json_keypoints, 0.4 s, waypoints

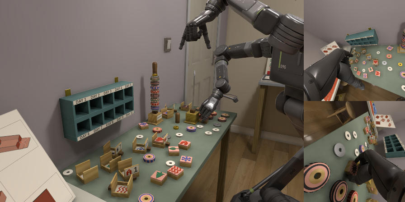R 367 -250 20, 35 -26 -90, 59 81 0, 26, tips 15 18 125, 15 75 126, 6 43 74, -10 40 66, -21 39 59. L 541 20 450, 0 0 -100, -100 0 0, 72, tips 15 12 123, 15 -105 124, 6 -43 74, -10 -40 66, -21 -39 59. Base. Camera 855 898 499, -15 -95 -29, -99 16 -1
{"right": {"points": [324.0, -219.6, 127.6, 353.0, -269.0, 19.6, 380.2, -231.8, 19.7], "thumb": [15.0, 17.9, 124.6], "index": [15.0, 74.7, 125.8], "middle": [5.8, 43.4, 74.0], "ring": [-9.8, 40.2, 65.8], "little": [-20.9, 39.3, 59.5]}, "left": {"points": [541.3, 20.0, 569.6, 495.2, 20.1, 449.7, 586.9, 20.2, 449.5], "thumb": [15.1, 12.3, 123.0], "index": [15.5, -105.5, 123.8], "middle": [6.0, -43.3, 74.0], "ring": [-9.7, -40.1, 66.2], "little": [-21.1, -38.7, 59.4]}, "base": [0.0, 0.0, 0.000]}

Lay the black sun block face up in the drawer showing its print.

{"right": {"points": [323.9, -219.9, 130.9, 357.8, -262.6, 23.0, 375.1, -238.9, 23.1], "thumb": [15.9, 33.1, 121.6], "index": [16.9, 58.3, 121.8], "middle": [6.8, 43.3, 71.0], "ring": [-9.8, 40.2, 62.8], "little": [-20.9, 39.3, 57.5]}, "left": {"points": [541.3, 20.0, 569.6, 495.2, 20.2, 449.8, 586.8, 20.3, 449.5], "thumb": [15.0, 11.9, 123.1], "index": [15.7, -105.6, 124.2], "middle": [6.0, -43.3, 73.9], "ring": [-9.8, -40.2, 66.2], "little": [-20.9, -38.7, 59.3]}, "base": [-0.1, 0.0, 0.000]}
